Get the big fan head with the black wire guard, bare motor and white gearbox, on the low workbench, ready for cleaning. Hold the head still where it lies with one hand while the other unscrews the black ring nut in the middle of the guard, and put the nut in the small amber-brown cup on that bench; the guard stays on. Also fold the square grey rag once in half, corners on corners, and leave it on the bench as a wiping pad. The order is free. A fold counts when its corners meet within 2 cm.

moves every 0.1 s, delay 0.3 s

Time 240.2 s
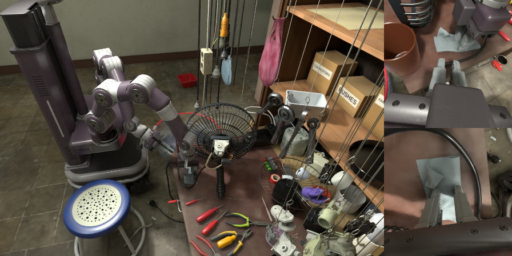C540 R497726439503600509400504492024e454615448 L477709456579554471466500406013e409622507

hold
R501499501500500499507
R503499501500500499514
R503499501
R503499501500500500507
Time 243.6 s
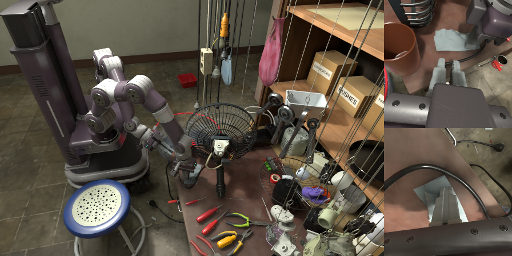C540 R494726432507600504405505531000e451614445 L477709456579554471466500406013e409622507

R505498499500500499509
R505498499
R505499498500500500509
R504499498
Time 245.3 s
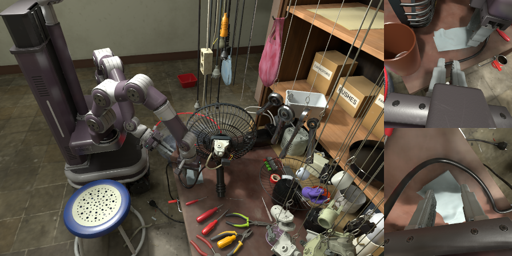C540 R498719431507600505405506531044e450611445 L477709456579554471466500406013e409622507

R465482487503500499500
R466485481503500500500
R467488477503499500500
R467490475
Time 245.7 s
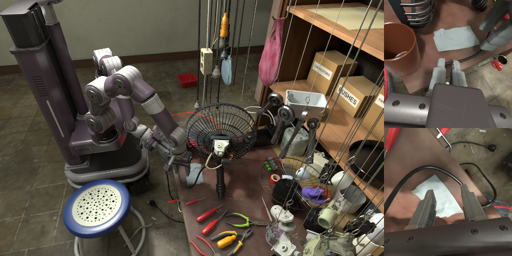C540 R486711427509599508405506532044e439603444 L477709456579554471466500406013e409622507

R467491475502500500500
R468491475503500500500
R470491476503500500500
R480494484501500500500
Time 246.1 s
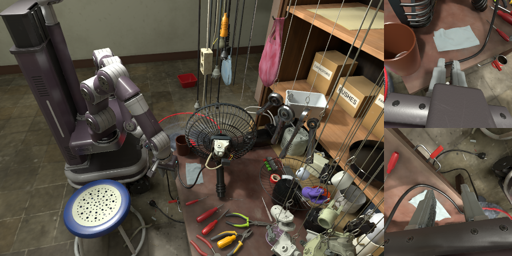C540 R472706417510599512405506531044e430599440 L477709456579554471466500406013e409622507

hold
hold
hold
hold
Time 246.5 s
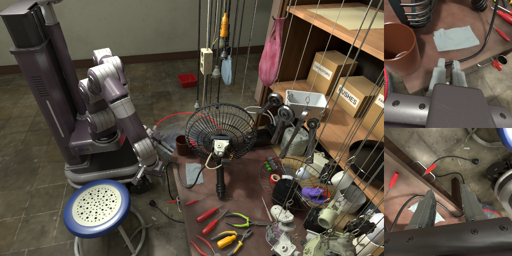C540 R464704410511598515405506531044e425598437 L477709456579554471466500406013e409622507

L512502487500500501504
L524505474500500502500
L530507469501500503500
L531506469501500503500
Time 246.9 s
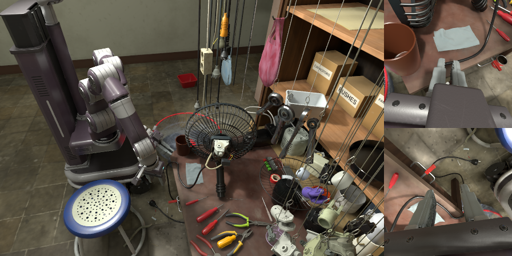C540 R464704410511598514405506531044e425598437 L479709454579555472466500406017e410623506

L533506471500500503500
L535507473500499502500
L535507473500499502500
L534508475500499502500
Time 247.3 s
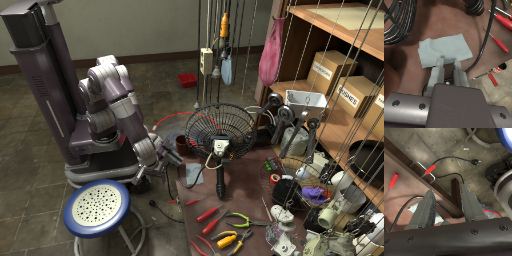C540 R464704410510598514405506531044e425598437 L492713442576559473467500406017e418632499

L531509481
L525511486500500500500
L519510491
L515508494
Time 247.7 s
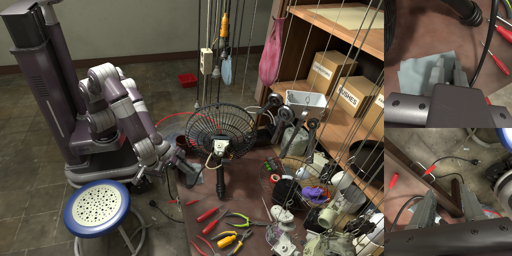C540 R464704410510598514405506531044e425598437 L507717432575562476469500405017e426647494

L509503496
hold
L500499500
hold
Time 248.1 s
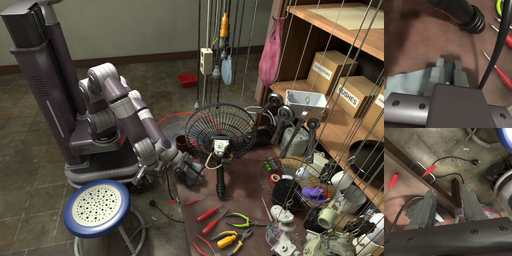C540 R464704410510598514405505531044e425598437 L513721430575562476469500405017e429660494

hold
hold
L501501501500500500503
L503505502
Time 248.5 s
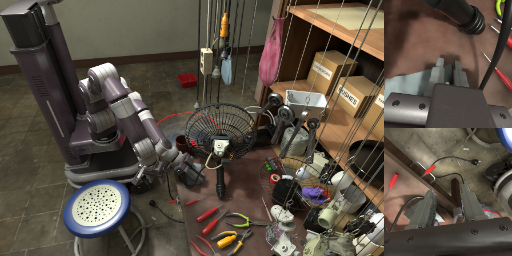C540 R464704410510598514405505531044e425598437 L513721430575561476469500405017e429661494

L504506502
L504505502
L503503501
L501501501500501500497
L499501501500500500509
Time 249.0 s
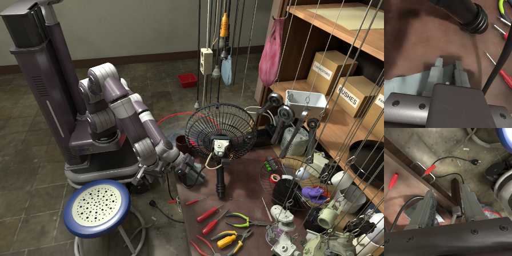C540 R464704410510598514405505531044e425598437 L515723430575562476469500405020e429665494

hold
L499501501500500500500
L499501501500500500496
hold
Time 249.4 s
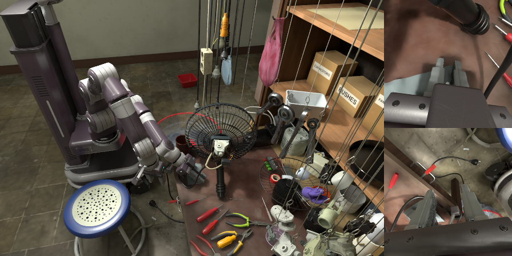C540 R464704410510598514405505531044e425598437 L515723430575561476469500405019e429666494

hold
hold
L499501502500500500497
L499501502500500500497
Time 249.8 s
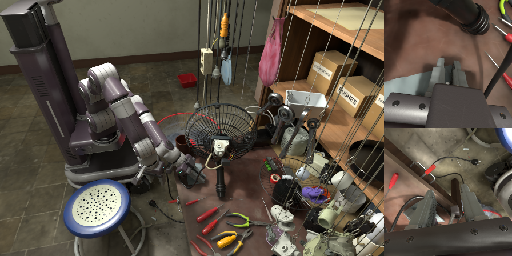C540 R464704410510598514405505531044e425598437 L515723430575561476469500405015e429666494

hold
hold
L499501501500500501494
L499501501500500501494
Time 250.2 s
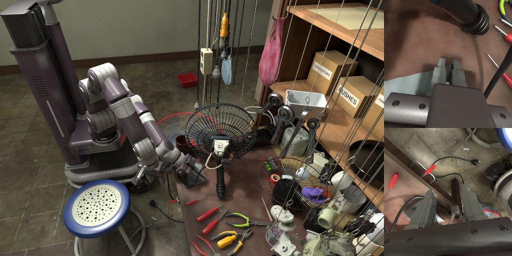C540 R464704410510598514405505531044e425598437 L515723430576561475469500405012e429666494

L499501501500500500495
hold
hold
hold
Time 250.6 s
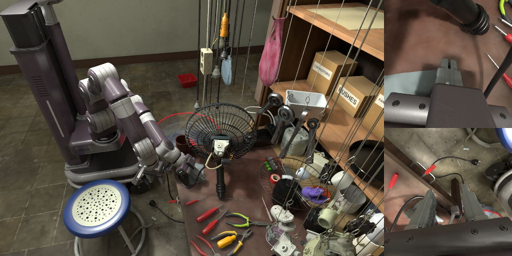C540 R464704410510598514405505531044e425598437 L515723430575561475469500405002e430666494

L498497502
L497491501
L497489501
L498492501
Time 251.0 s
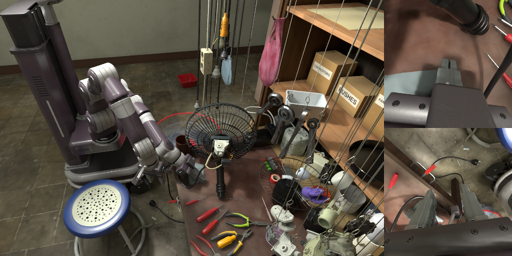C540 R464704410510598514405505531044e425598437 L515723430575561475469500405002e429665494

hold
hold
L499499500
L497501500
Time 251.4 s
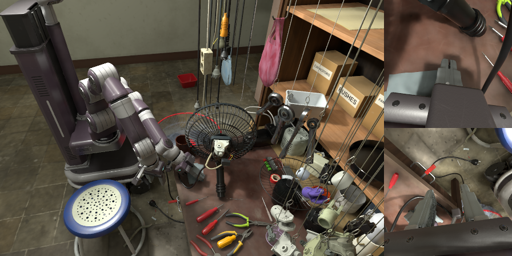C540 R464704410510598514405505531044e425598437 L515721430575561475469500405002e429661494

L494505501
L493506502
L493504502
L494502502500500500518
L496500501
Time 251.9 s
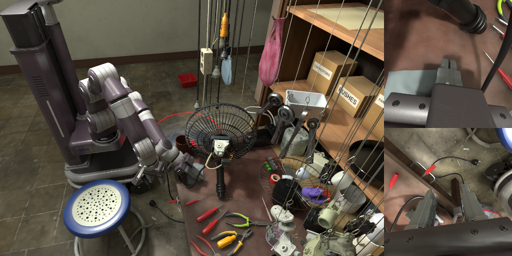C540 R464704410510598514405505531044e425598437 L513723430575561475469500405002e429660494

hold
hold
L498494503500499500500
L495486506501497500500
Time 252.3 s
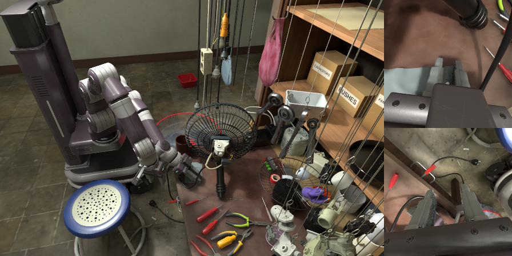C540 R464704410510598514405505531044e425598437 L511723431575561475469500405020e428659494

L489481514500493500500
L480483526500486499500
L480488527500486498500
L488494516500492499500
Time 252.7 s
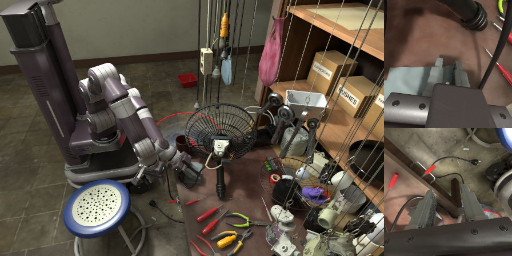C540 R464704410510598514405505531044e425598437 L509719433576561479473500404020e427652494

hold
hold
hold
L489497511500498499500
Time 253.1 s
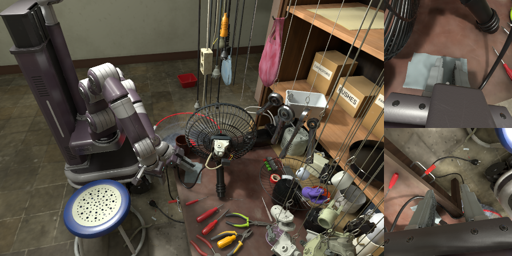C540 R464704410510598514405505531044e425598437 L504716440579560488485500401020e423644494

R502499503501500500460 L479494521500497499500
R512500515503499498460 L474492524500498498500
R523503528506498497473 L473493524500498498500
R528504535508498497500 L472494523500499499500
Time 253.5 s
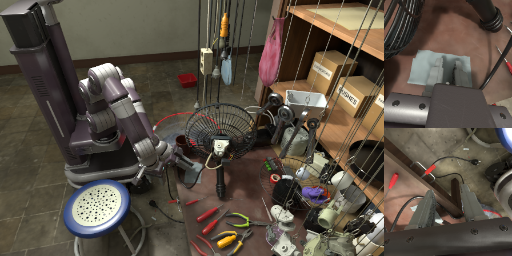C540 R464704411510598515405505531027e425598437 L500715444580559490488500401020e421639495

R530504537508498496500 L472493521500502499500
R530505537509498496500 L471491517500507498500
R529507537510497496500 L471489514500511498500
R528510536511497496500 L471489511500514498500
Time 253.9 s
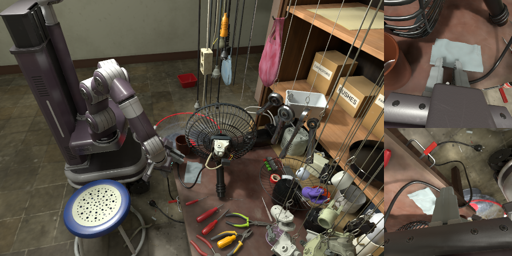C540 R475706424514596525405506529000e431600439 L488713453581557489487499401020e415629498

R527512536512496497500 L473490508500515498500
R525514534512496497500 L482494505500510499500
R521514531511497497500
R514513525508499497500
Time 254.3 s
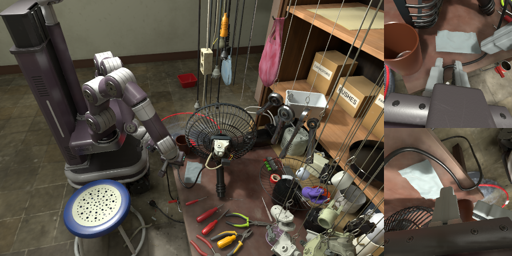C540 R487711439515591539403505525000e440606440 L476708457580554473468500405020e410619505

R508511520506500498500
R505509516504500498500
R503508513503500499500
R501505508
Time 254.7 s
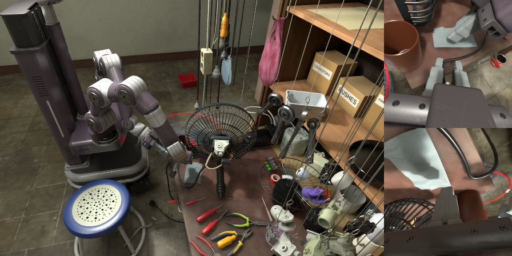C540 R494717450517585551403505523000e447613440 L474708458579554471465500406020e409618506

hold
hold
hold
hold
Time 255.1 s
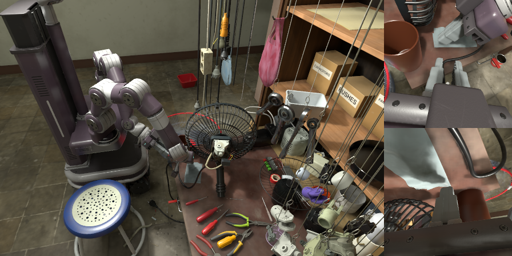C540 R495719454517583553403505523000e449615441 L474708458579554471465500406020e409618506

R500500505503500499500
R500501508505499498500
R499503509506499498500
R498505507505500499500
R497505504
R497505502
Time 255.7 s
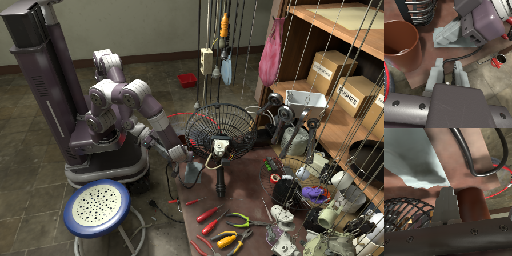C540 R495720456518580557403506523000e449617440 L474708458579554471465500406020e409618506

R496504501
R496504500
R496503500
R497503500
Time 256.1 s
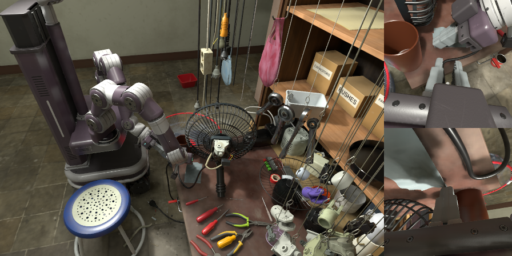C540 R494722457518578560403505523000e450619439 L474708458579554471465500406020e409618506

R498502500
R499501500
hold
hold
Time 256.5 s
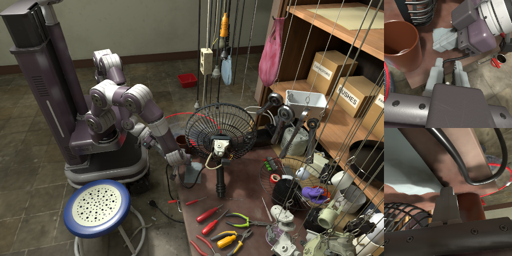C540 R493724457518578560403505523000e450620439 L474708458579554471465500406020e409618506

R499496501
R499493500
R500489497498500500500
R501486493497500500500
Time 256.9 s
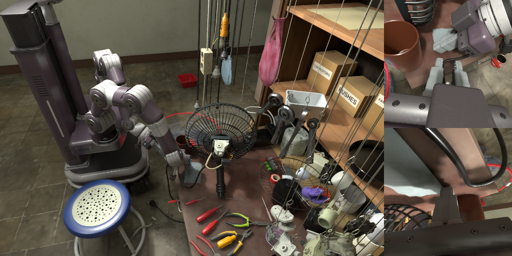C540 R492724457518578560403505523000e450620439 L474708457579554471465500406020e409618506

R500487491496500501500
R500490490496500501500
R500494493497500501500
R500497497
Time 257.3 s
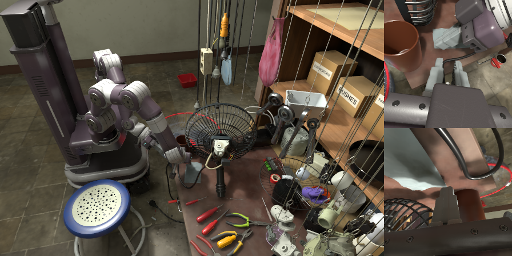C540 R492719455518580557403506523000e448616440 L474708457579554471465500406020e409618506

hold
hold
R508500500502505500500
R516501499505510501500
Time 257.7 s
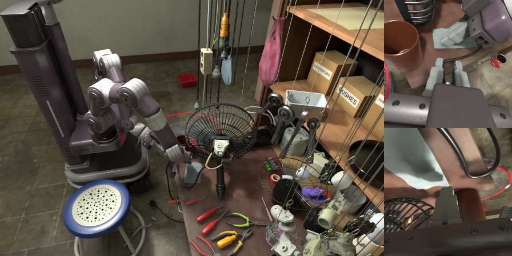C540 R493718453517582555403505523000e447615440 L474708457579554471465500406020e409618506

R520502498506513502500
R520503498506513501500
R520505499506513499500
R517507500505512498500
R511508501503507498500
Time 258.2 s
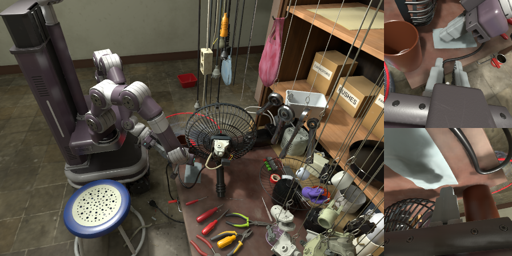C540 R499719452523579557407501537000e450619438 L474708457579554471465500406020e409618506

R504507502
R501506502500501499500
R500504501
R498501499500498500500
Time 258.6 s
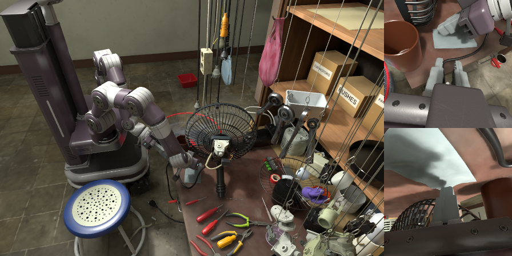C540 R505722452532575558413500549000e452623437 L474708458579554471465500406020e409618506

R496499499500496500500
R495499499500495500500
R495499498500494500500
R494499497500494500500
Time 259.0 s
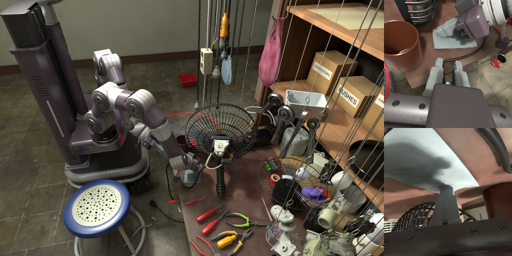C540 R505724452532574559412500547000e453624436 L474708457579554471465500406020e409618506

R494499498500495500500
R497499499499497500500
R499498500
R499494501
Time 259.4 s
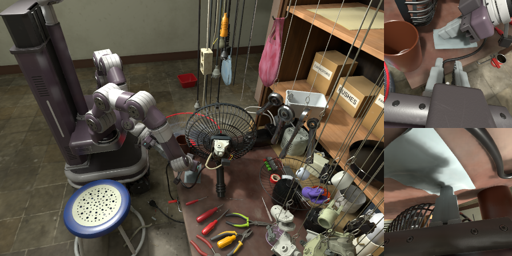C540 R503724451527574561408500540000e453625435 L474708457579554471465500406020e409618506

R499491500
R499489499502501500500
R499489498503501500500
R499493498502501500500
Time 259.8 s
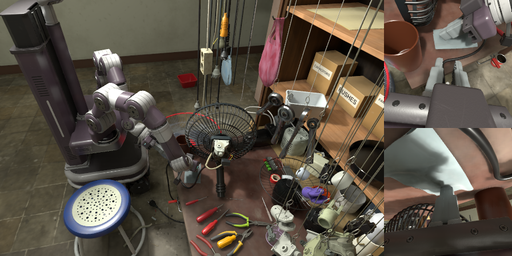C540 R502723451525575561408500538000e452623435 L474708457579554471465500406020e409618506

hold
hold
R492496501497497500500
R484494501494495499500
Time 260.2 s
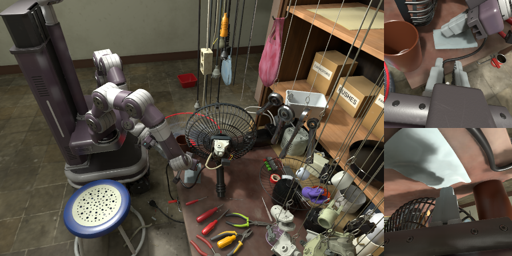C540 R502720450526573563408499540000e451622434 L474708457579554471465500406020e409618506

R481493501493494499500
R482494500494495499500
R488496500496496499500
hold
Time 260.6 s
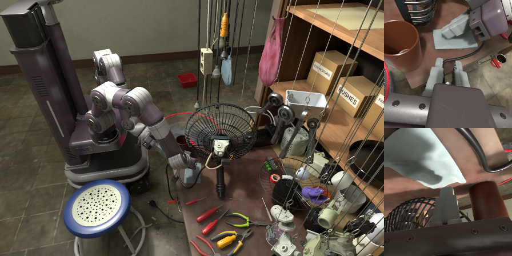C540 R498719450524576560407502536000e448618436 L474708458579554471465500406020e409618506

hold
R500499501
R501499501500501501527
R506500505502503501500
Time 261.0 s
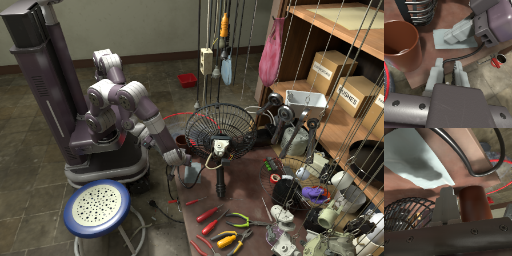C540 R494718450522579557405504531000e447616437 L474708457579554471465500406020e409618506

R512502508505506501500
R515504509506508501500
R516504507506508501500
R514503504505506501500
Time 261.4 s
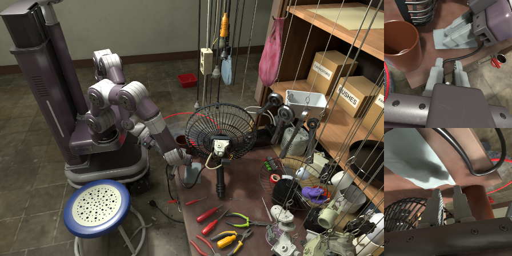C540 R496718452523578558406502534027e448618437 L474708458579554471465500406020e409618506

R513503501505505501500
R511502499504505500500
R509502499503504500500
R508504502
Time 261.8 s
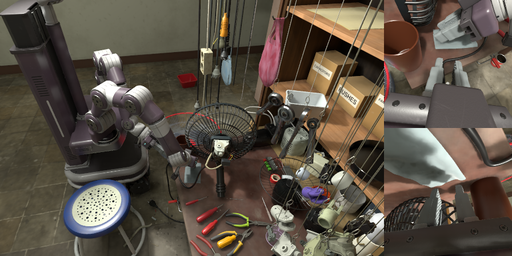C540 R502720454527573562410497543027e452622437 L474708458579554471465500406020e409618506

R507506504501501500500
R504506504
R502505503
R500503502
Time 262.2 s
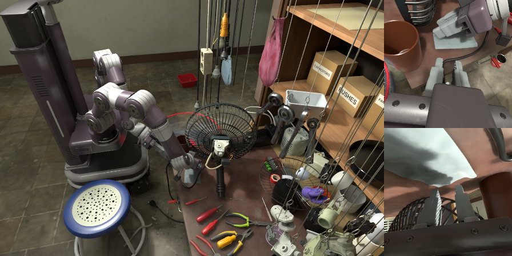C540 R507722454530571564412495547027e454625436 L474708458579554471465500406020e409618506

R499502501
R499500500
hold
hold
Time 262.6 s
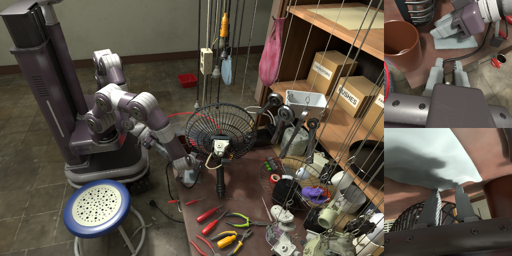C540 R507724455530571564412495547027e455627436 L474708457579554471465500406020e409618506

R499501500499500499500
R499501500499500498496
R498501501499500499500
R498501501499500500490
R497501502500500500495
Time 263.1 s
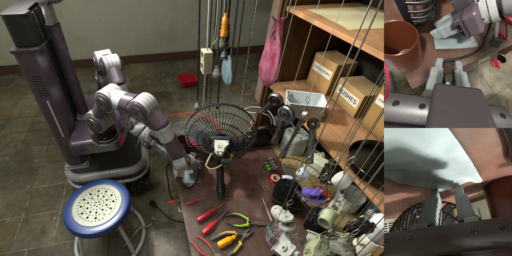C540 R507724455531571564412496547027e455627436 L474708458579554471465500406020e409618506

R497501502500500500497
R497501502
R497501502
hold
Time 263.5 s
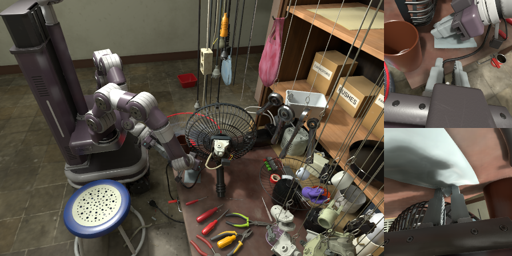C540 R507724455532570563412497547018e454627436 L474708457579554471465500406020e409618506

hold
hold
R499501501500500501503
hold
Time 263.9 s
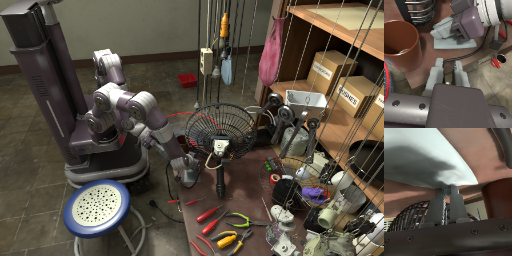C540 R506724456532571563412497547013e454626436 L474708458579554471465500406020e409618506

R499501501500500500497
hold
hold
R499501500499500501500
R499500500
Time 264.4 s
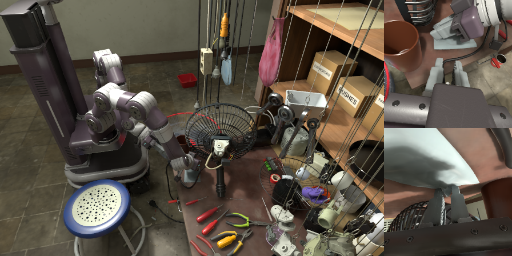C540 R506724456532570563412497547013e454626436 L474708458579554471465500406020e409618506

R499498501
R499496501500500500506
R499494500
R499492497
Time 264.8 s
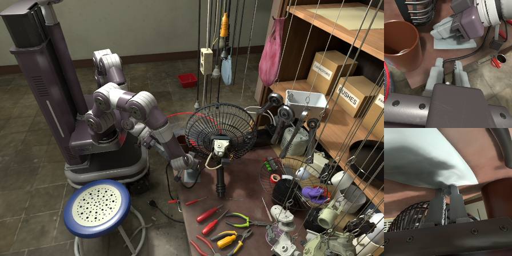C540 R506724456532571563412497548013e454626437 L474708458579554471465500406020e409618506

R497489494
R493487492499499500500
R489489492497496500500
R486492494496494499500
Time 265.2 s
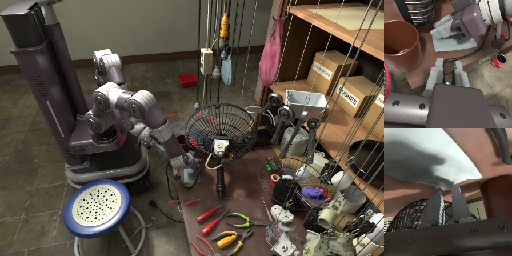C540 R506722455532571563412497548019e452624436 L474708457579554471465500406020e409618506

R484494495494493499500
R482495495493492500500
R482496496493491500500
R484497496494492499500
